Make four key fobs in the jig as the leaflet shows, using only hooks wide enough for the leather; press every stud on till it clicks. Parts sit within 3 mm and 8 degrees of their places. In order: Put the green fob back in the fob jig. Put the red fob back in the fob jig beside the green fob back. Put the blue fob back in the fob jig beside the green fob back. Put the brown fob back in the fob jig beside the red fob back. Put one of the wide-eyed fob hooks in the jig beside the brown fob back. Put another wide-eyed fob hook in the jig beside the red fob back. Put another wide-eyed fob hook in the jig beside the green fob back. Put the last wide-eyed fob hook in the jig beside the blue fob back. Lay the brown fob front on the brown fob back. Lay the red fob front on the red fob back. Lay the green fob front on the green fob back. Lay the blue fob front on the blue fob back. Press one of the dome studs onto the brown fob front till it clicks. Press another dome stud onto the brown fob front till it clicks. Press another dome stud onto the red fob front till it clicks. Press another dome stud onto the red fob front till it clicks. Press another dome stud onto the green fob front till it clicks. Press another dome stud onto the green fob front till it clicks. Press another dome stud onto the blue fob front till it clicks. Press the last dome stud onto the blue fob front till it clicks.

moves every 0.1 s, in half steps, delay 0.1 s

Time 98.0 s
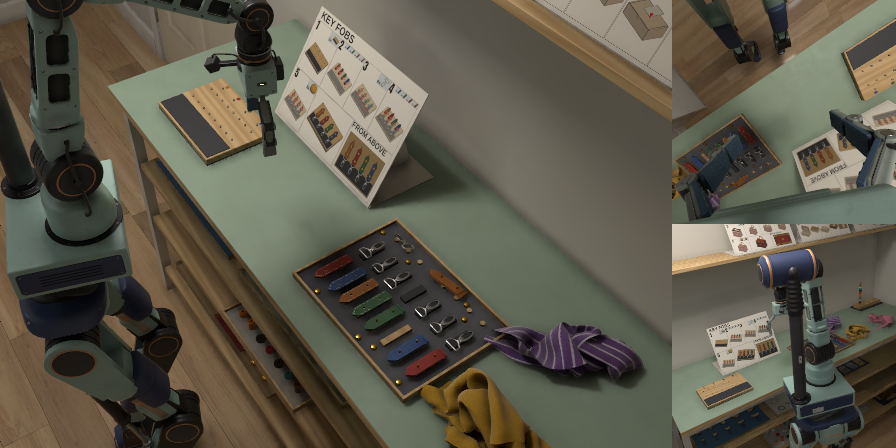C547 R464774574501600500471500596138e390670541

hold
B500498503
B502492512
B504485524
B506478535
B507472542
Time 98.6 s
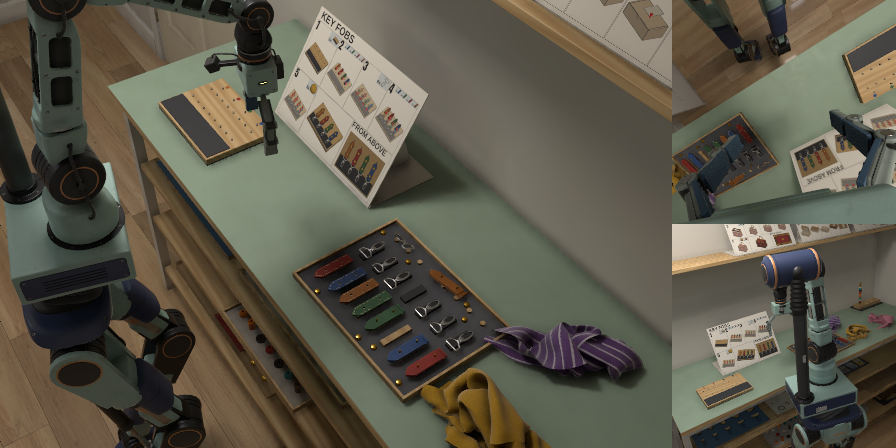C547 R464774575501600500466501594138e391670539

B508469547
B509468549
B509469549
B508472544
B506477537
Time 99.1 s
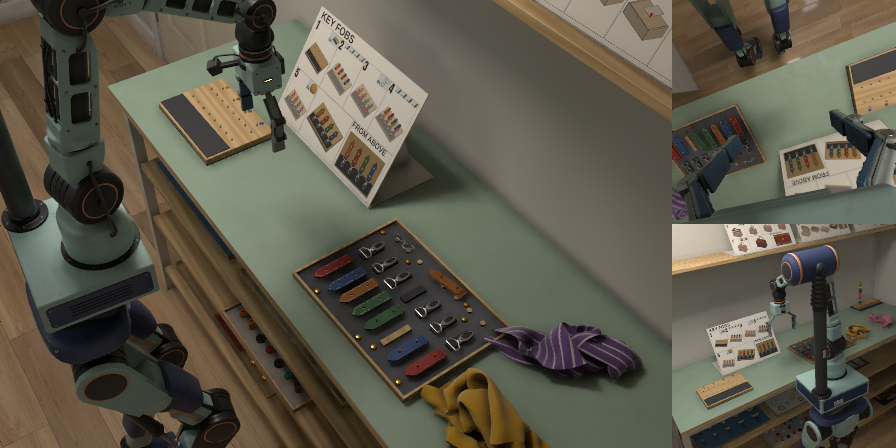C547 R464774577501600500450501587138e399670528

B504482528
B502490516
hold
hold
hold
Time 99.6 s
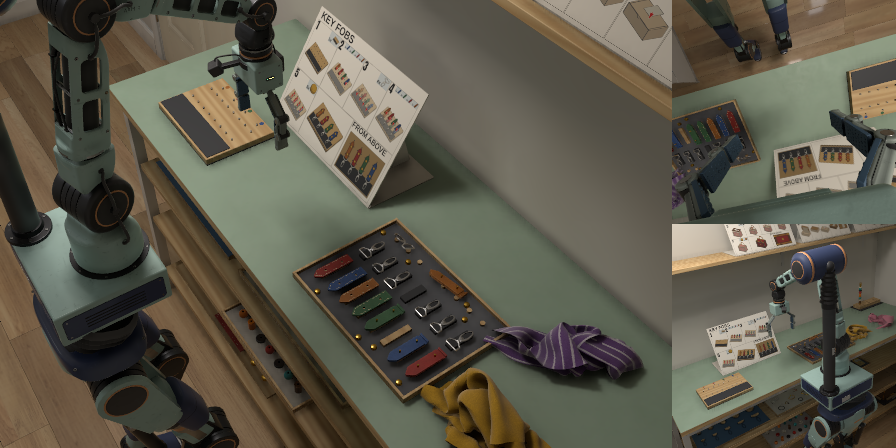C547 R464774578501600500444500583138e404670524

hold
hold
hold
R505504494500512500460
R512510484500526500460
R525520471500548500460
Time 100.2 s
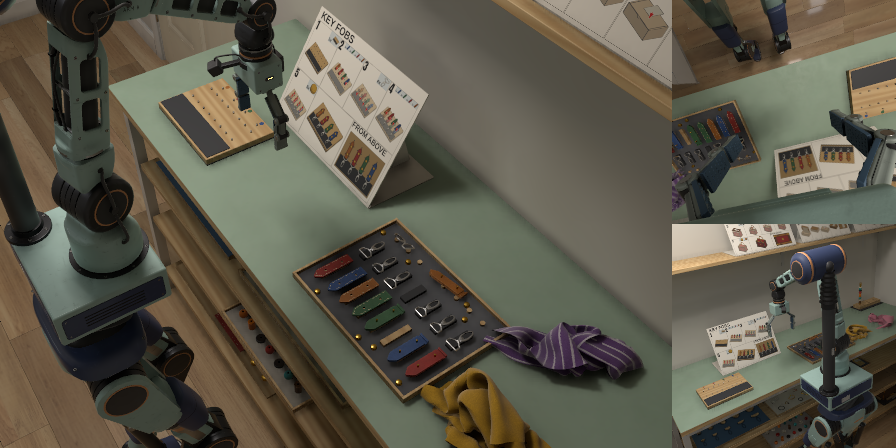C547 R464775577501600500447500585137e404670524

R538528458500566500460
R547536446500574500460
R555542436500578500460
R557546433500578500460
R559546432500578500460
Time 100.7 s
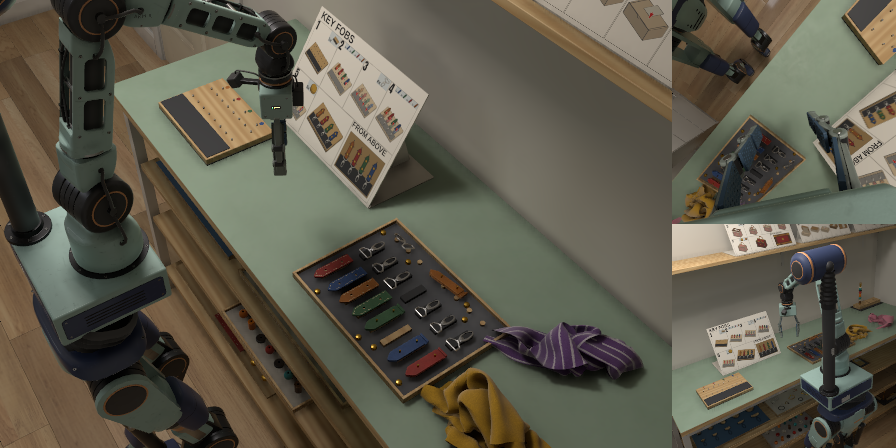C547 R475783565500600500504500600073e409671526

R560546430498580499472
R560546430500580497500
R559546432500578497500
R559544432498578499500
R559544432498578499500
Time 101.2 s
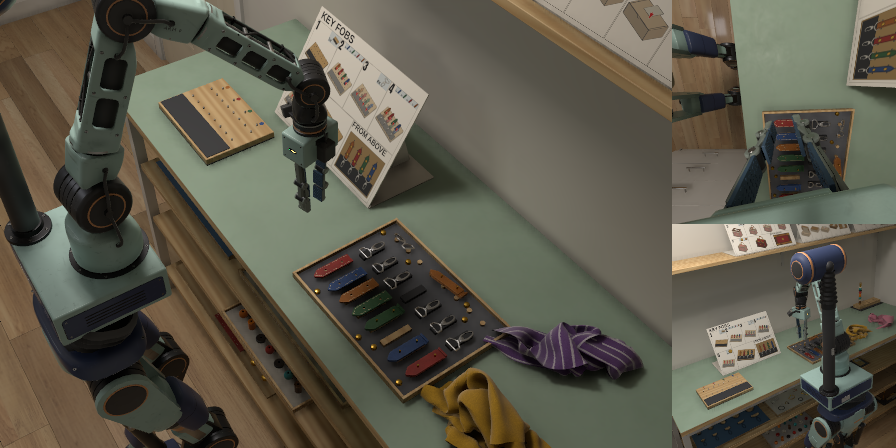C547 R491796546500600500572500570031e421675531

R559546432498578499500
R560546430500578497500
R559546432500576497500
R557544430498578499500
R559546432498578499500
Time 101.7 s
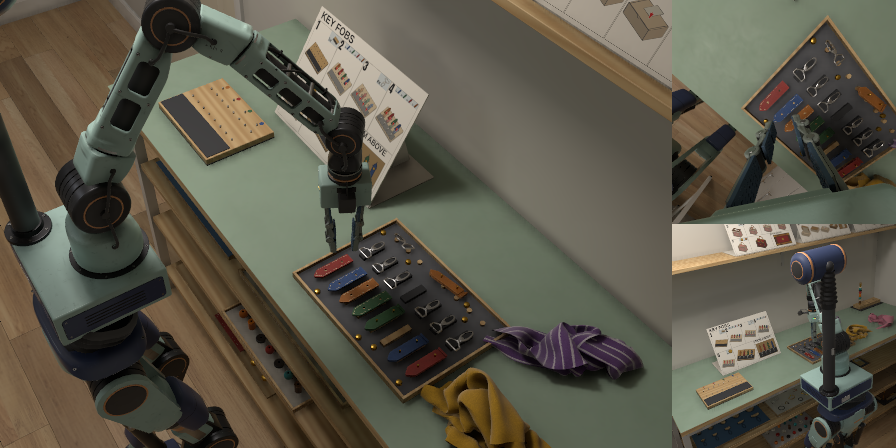C547 R507808527500600500600500503031e438684535

R557546433500578497500
R557544433500578497500
R552538439500572497500
R541534451500564497500
R530524465498546499500
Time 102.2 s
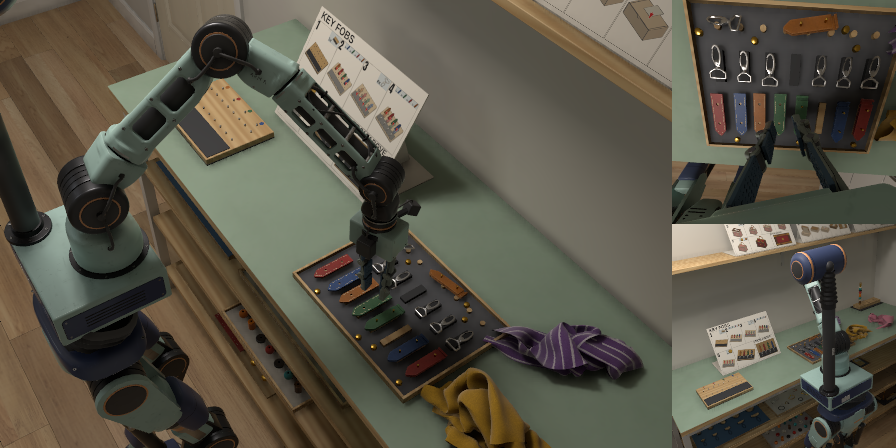C547 R522820509499600500577501436031e456699536

R519514479498526499500
hold
R501502498
R500500500
R500500500500500500500
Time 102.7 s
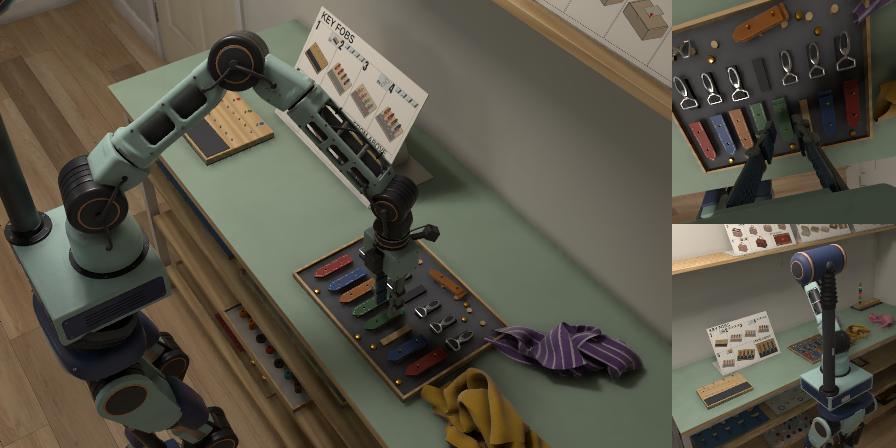C547 R526824504500600500560500420031e461704536

hold
hold
R498506499
R496512499500502500500
R494520498
R494524498500502500500
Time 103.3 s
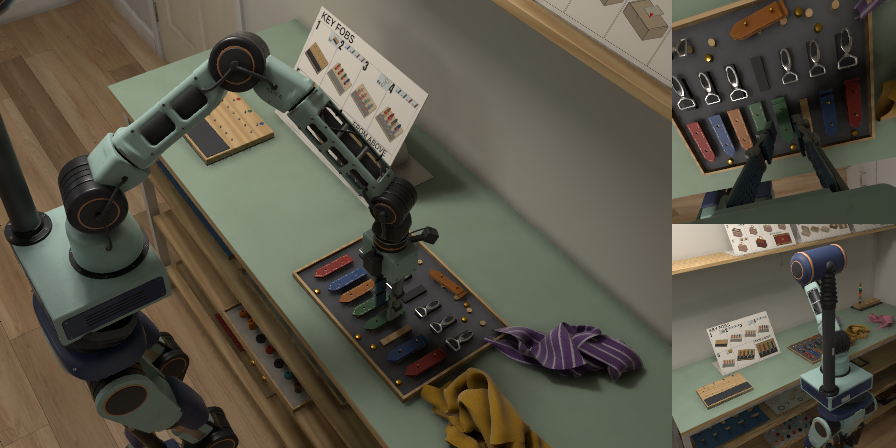C547 R526825504500600500559500419031e462704536

R495526496
R497524498
R497520498
R498512499
R500506500
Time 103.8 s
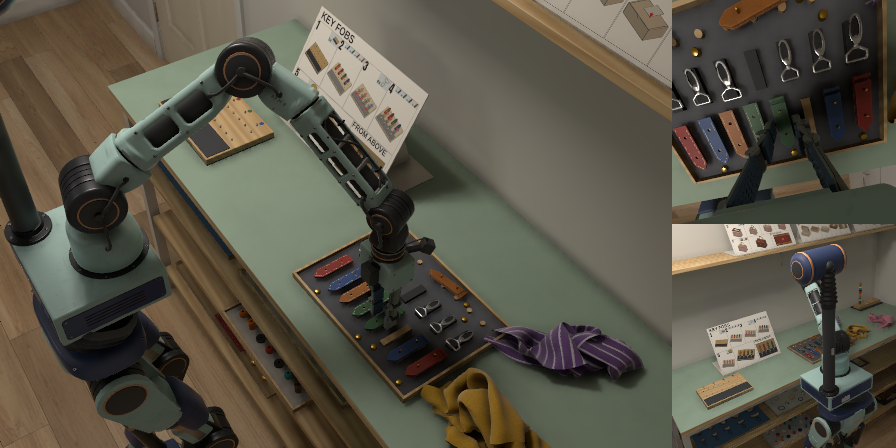C547 R525832503500600500558500419031e464707535

hold
hold
R500500500501500498489
hold
hold
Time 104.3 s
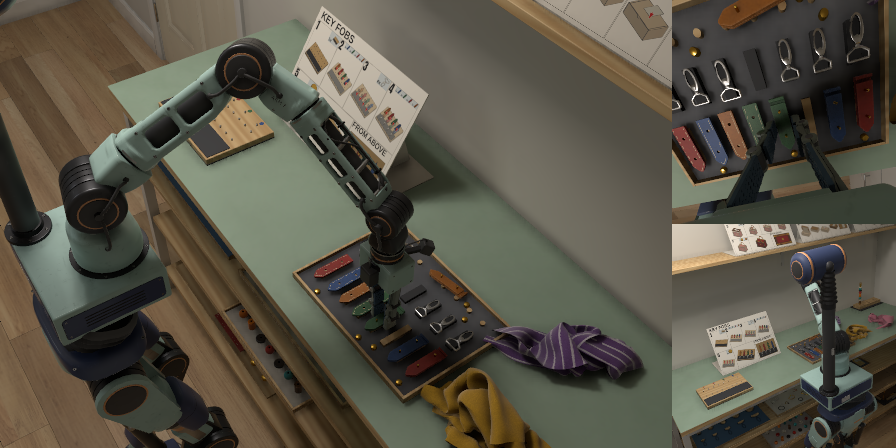C547 R525832503500600500558500419024e464707535

hold
hold
R502498501500500500495
hold
R500500500
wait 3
R500492500
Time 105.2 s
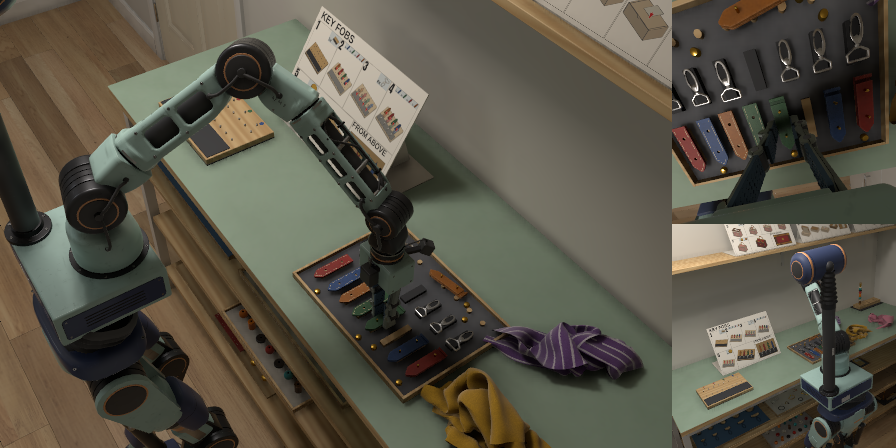C547 R525832503500600500558500419024e464707535

R500484500
R499476502
R499472502
R500472500
R501478498
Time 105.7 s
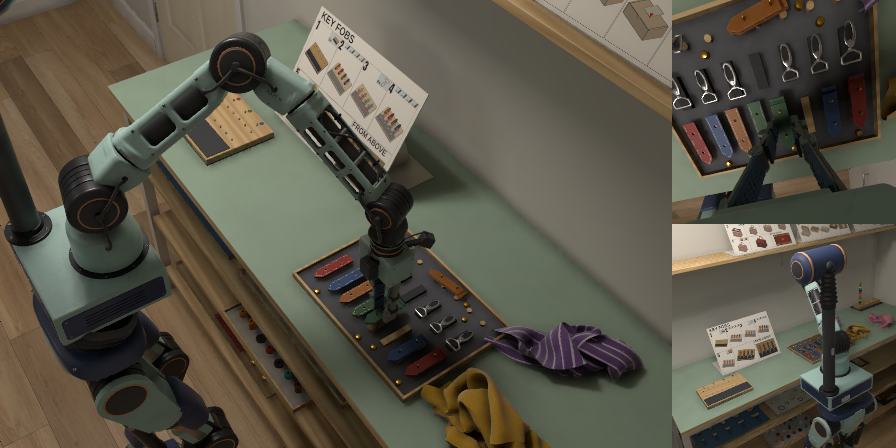C547 R525827503501600500558500419024e462705535

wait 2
R500500500
hold
R499500502
R494500511500494500500
R487500523500486500500
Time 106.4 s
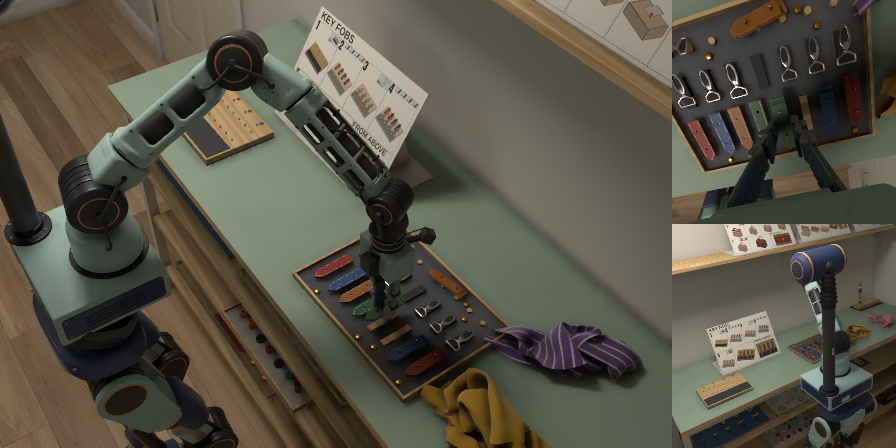C547 R525825503500600500558500419024e461703535

R474498543500474500500
R461498563499464502500
R450498580499454502500
R445498594500446500500
R445498594500444500500
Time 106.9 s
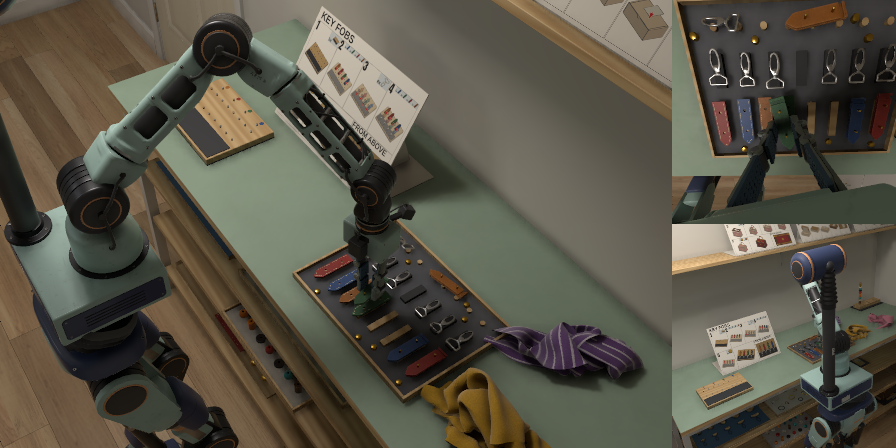C547 R516824517500600500579500438024e453697540

R442498594500444503500
R442498597500444503500
R443498595502444501500
R442498594502444501500
R440498596502444501500
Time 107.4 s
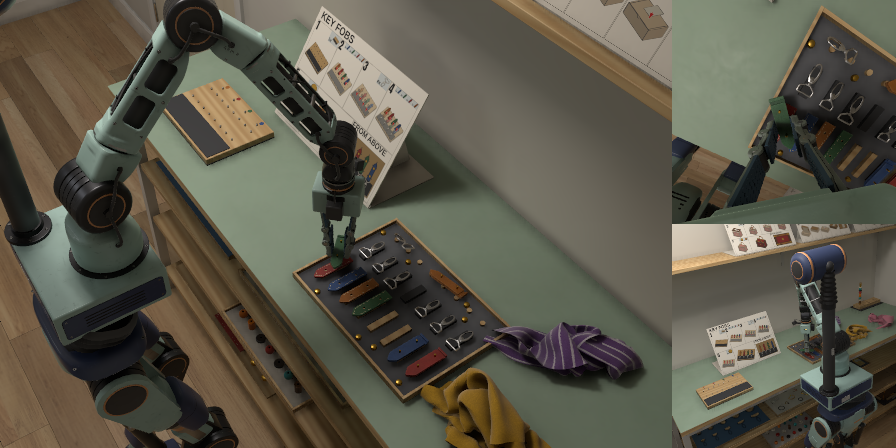C547 R501824543500600500599500487024e441690546

R443498595500446500500
R443498595499446502500
R442498597500444503500
R442498597502444501500
R443498595502444501500
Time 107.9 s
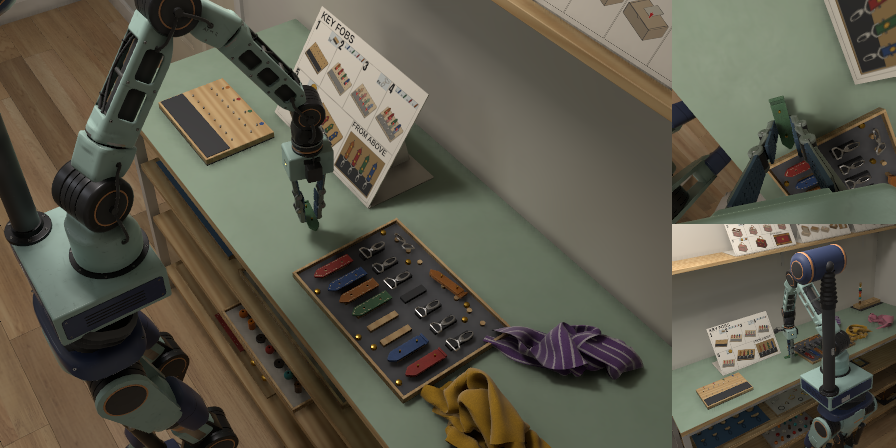C547 R485823570500600499592500539024e431687552

R443498595502446501500
R442500597502444501500
R442498594502444501500
R440498596502444501500
R442498597502446501500
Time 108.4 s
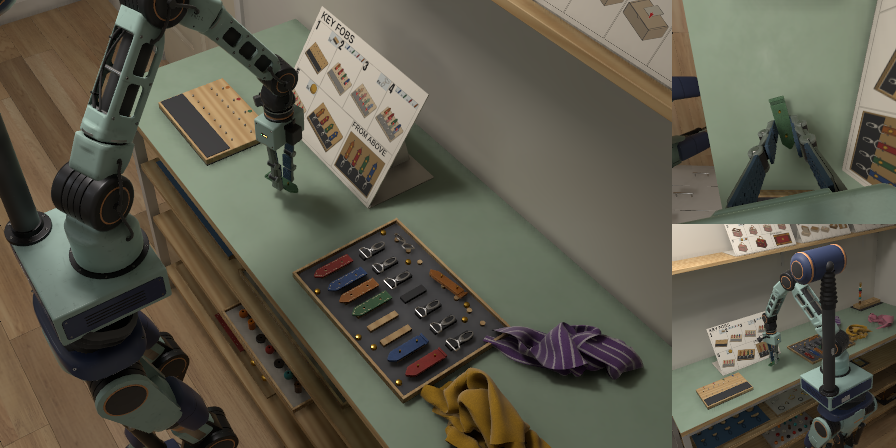C547 R470823596500600500560501580024e424688559

R442500597502444501500
R442500597502444501500
R442498594500444500500
R442498597503444500500
R442500597503444500500
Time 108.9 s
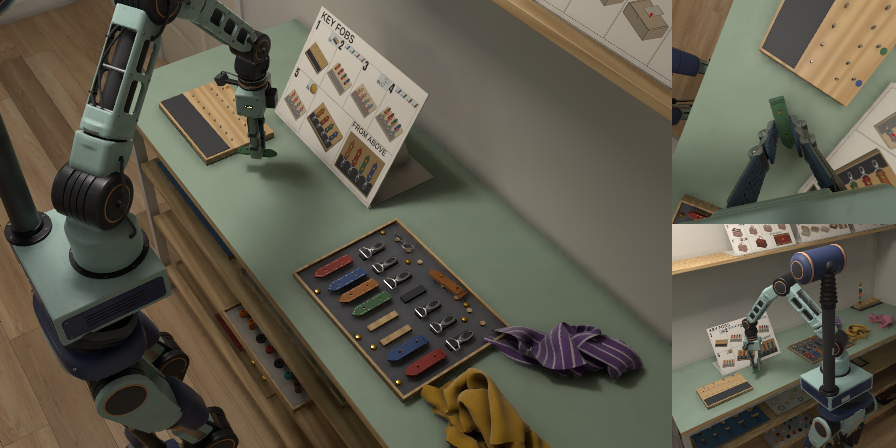C547 R454822622500600499511501599024e420693569

R440498596502444501500
R442498594502446501500
R444500591502448501500
R449506585502454501500
R456510572503464500500
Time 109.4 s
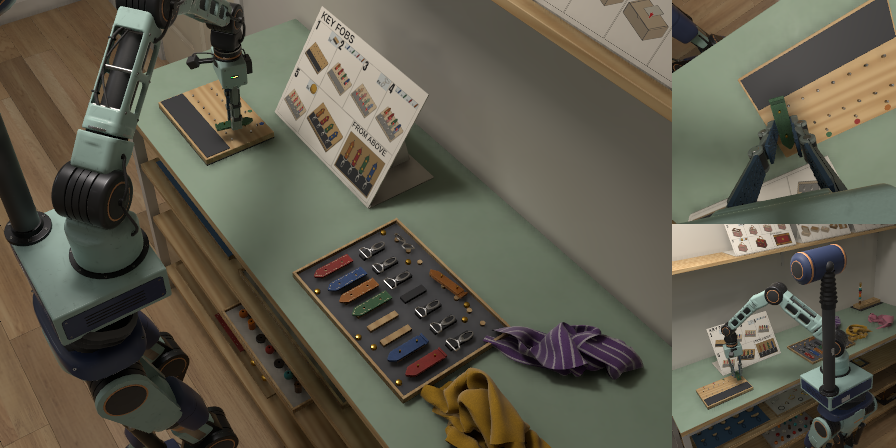C547 R439822648499600499460500592024e417703580

R473514547503480500500
R485516526503490500500
hold
R499504502
R500500500500500500500
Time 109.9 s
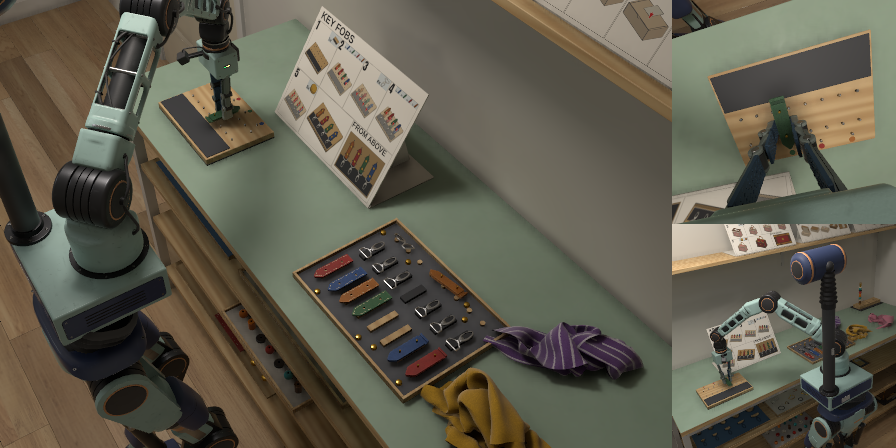C547 R432825660500600500444500583024e415711586

R500500500
hold
hold
R503504502
R508512503
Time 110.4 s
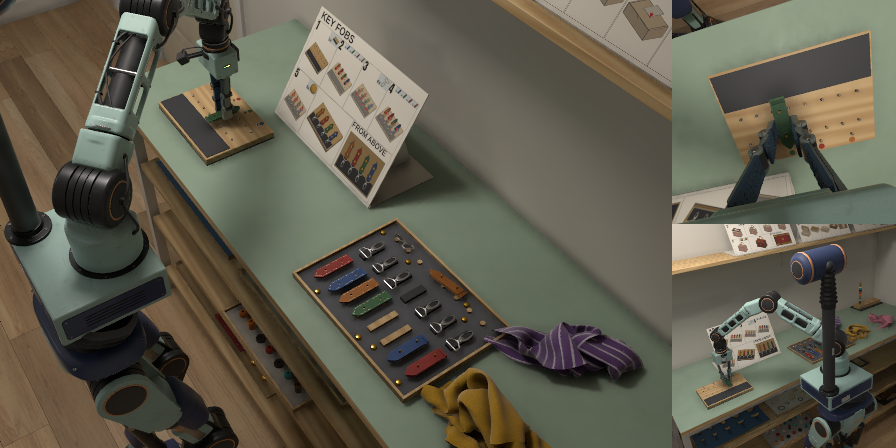C547 R432825660500600500444500583024e415711586

R510518503500502500500
R509520505
R506516502
R502512501
R500506500
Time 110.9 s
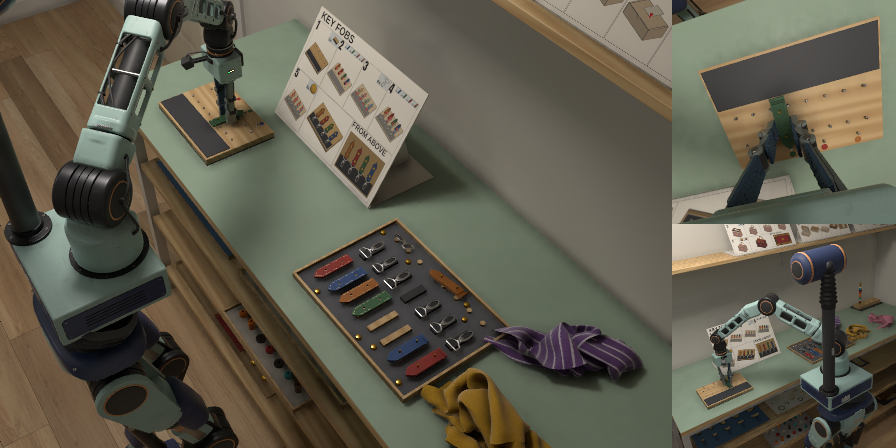C547 R434829661500600500444500583024e417714588

R500504500500500500514
R500500500500500500507
R500500500
hold
hold
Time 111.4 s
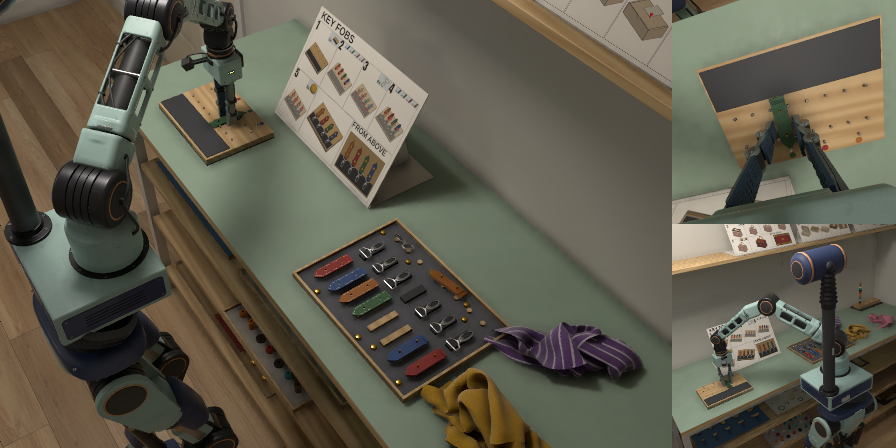C547 R434830661500600500444500583031e417714588

hold
R500490500
R501478498
R505460491500502500500
R514450478500508500500
R530464452500518500500
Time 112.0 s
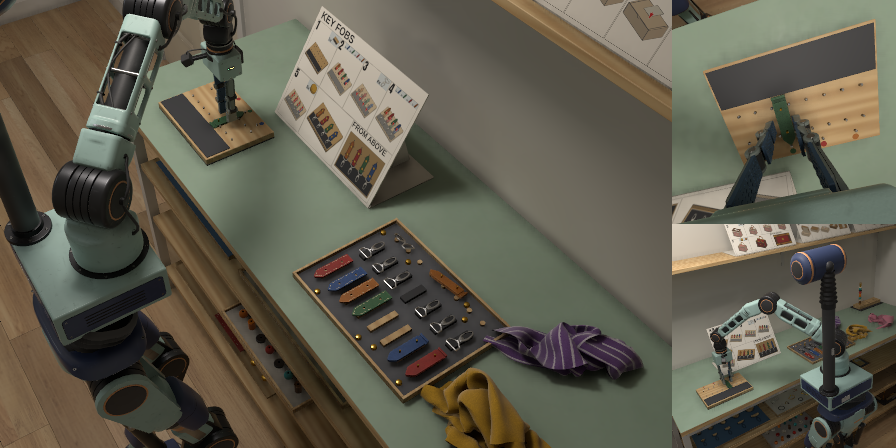C547 R435826660500600500445500583031e416711586

R544486428500526500500
R552498414497536500500
R556500409497544500500
R556502409500546500500
R557502408500546500500
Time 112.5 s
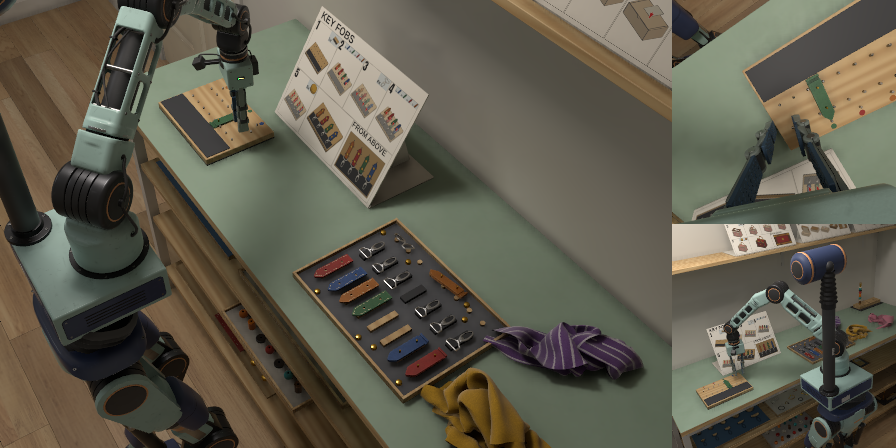C547 R446821641500600500470500595031e419699576

R557502408497548500500
R555502406497548500500
R555502406498548499500
R557502408498548499500
R556502409500546500500
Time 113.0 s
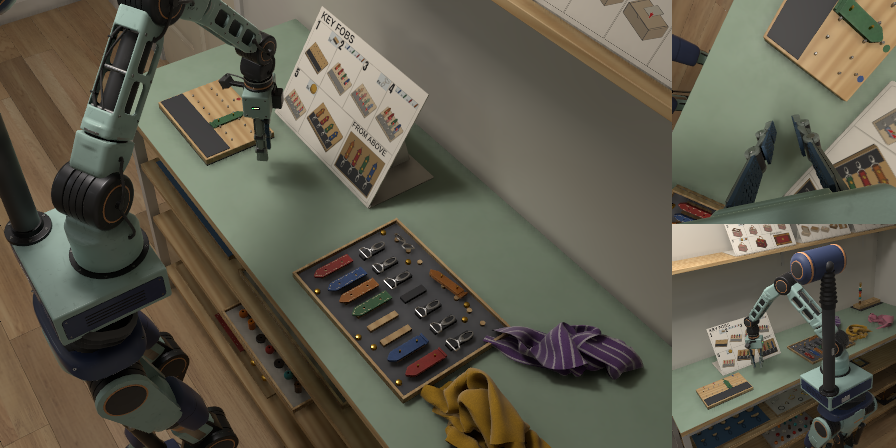C547 R461822615500600500515500599031e423691565

R557502408499548502500
R557502408498548499500
R557504408498548499500
R556502409500546500500
R557502408499548502500
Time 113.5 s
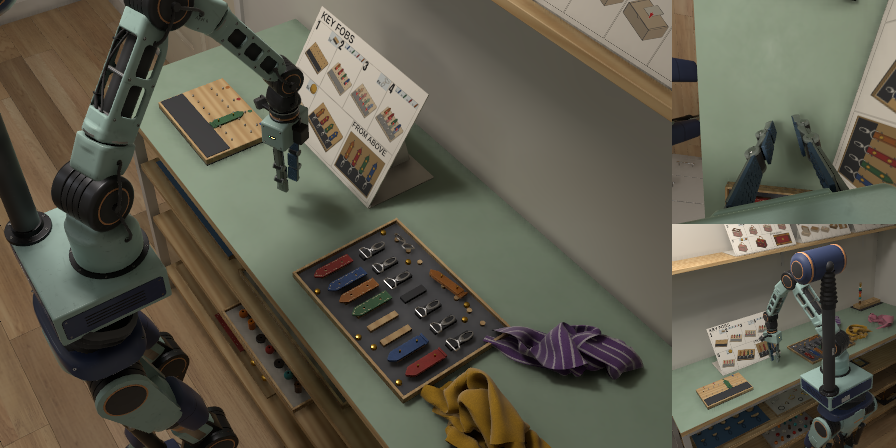C547 R476823590500600501556500583031e428688556

R555502406497548500500
R554504408498548499500
R557502408498548499500
R556502409498546499500
R556504409498546499500
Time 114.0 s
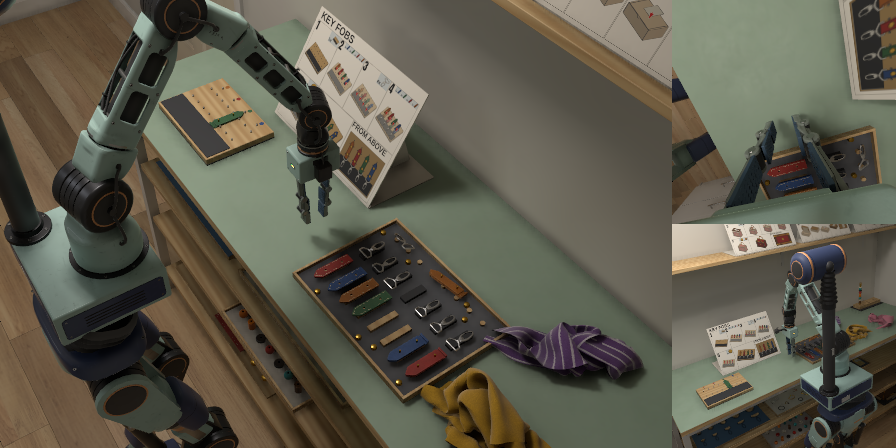C547 R491823564500600500587500549031e435688549

R557504405500548500500
R557502408500548500500
R556502409498548499500
R557504408498548499500
R557504408498546499500
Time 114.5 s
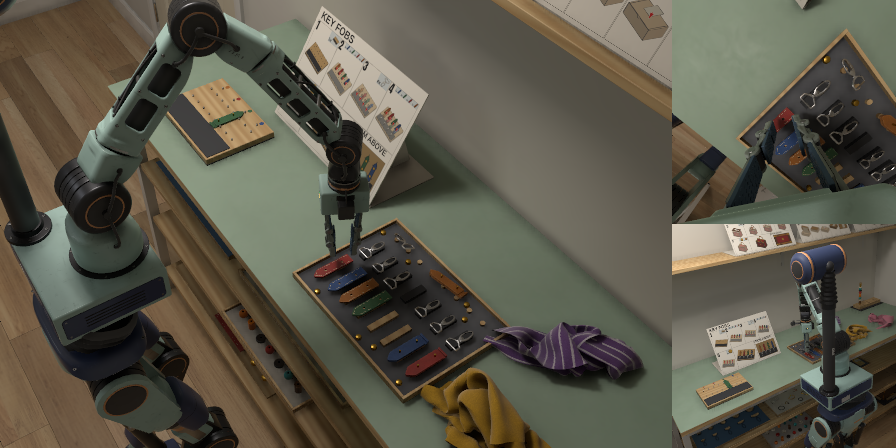C547 R506824539500600500600500506031e445692543

R557502408498546499500
R554502408500548500500
R554504408500548500500
R557504408498548499500
R557504410500546497500
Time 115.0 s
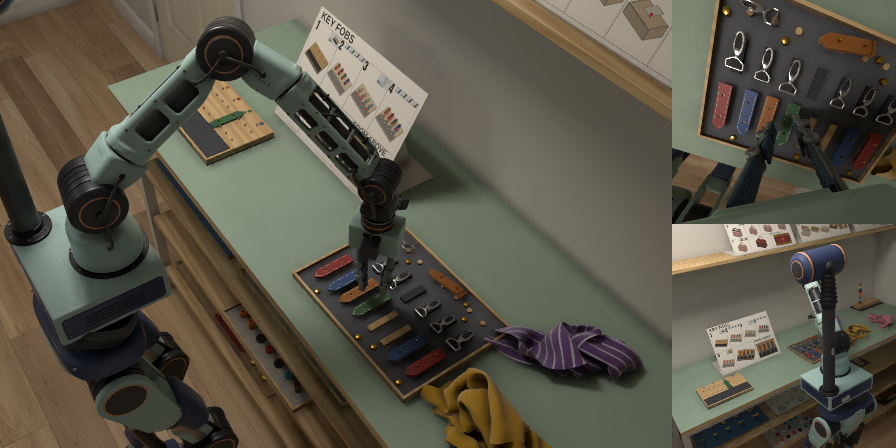C547 R522825513499600501592501461031e458700536

R556504409500546497500
R554504408498544499500
R556502409498542499500
R550502420501532498500
R544502428500524497500
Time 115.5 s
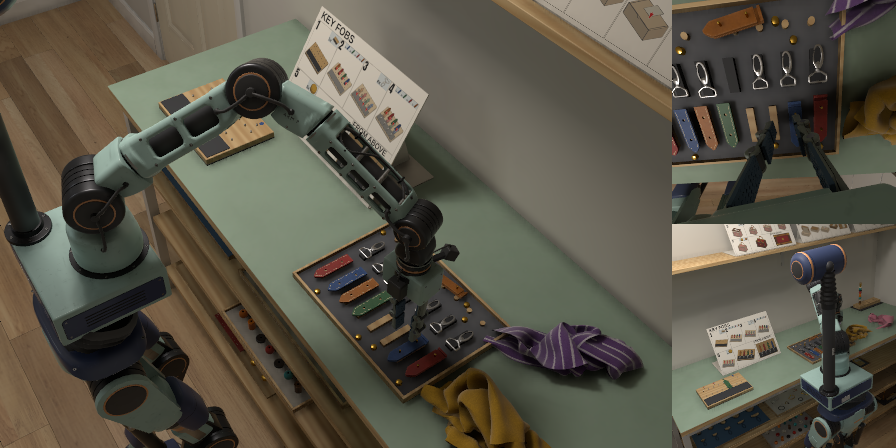C547 R537825488499600500568501427031e470713526

R531502451498514499500
R518502474498506499500
R507500488
R502500494
hold
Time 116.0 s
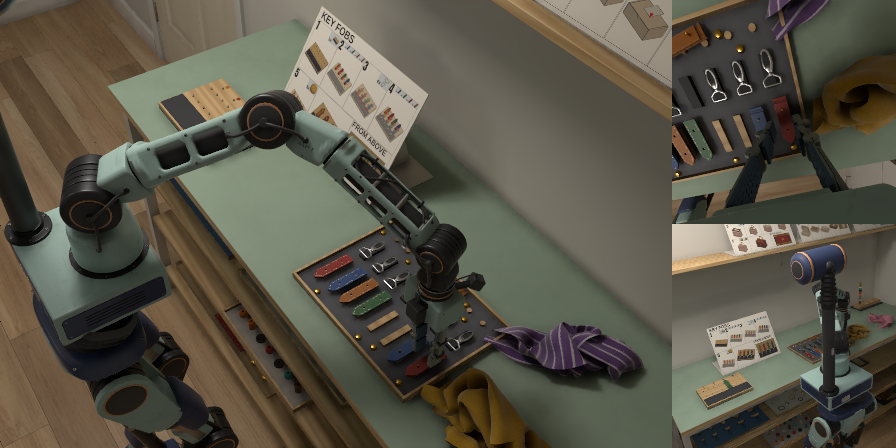C547 R544826476500600500558500419031e475721518

hold
hold
R500506500
R498514499
R497522498
R498524499
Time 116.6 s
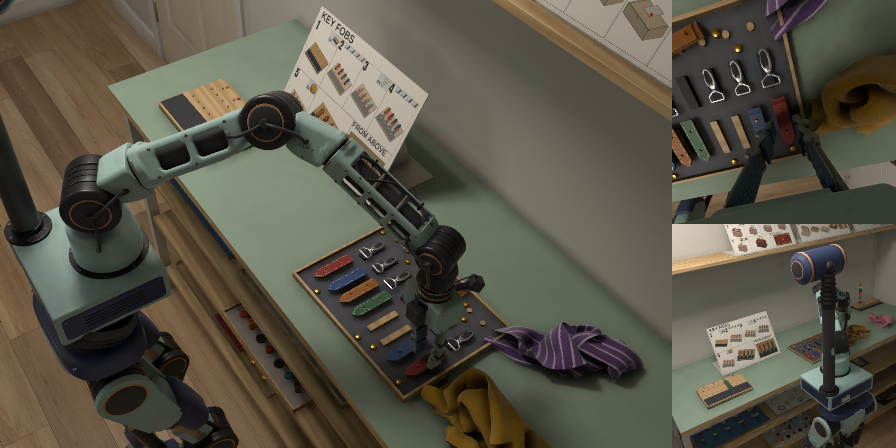C547 R544827476500600500558500419031e475721518

R501520498
R501514498
R500508500
hold
hold
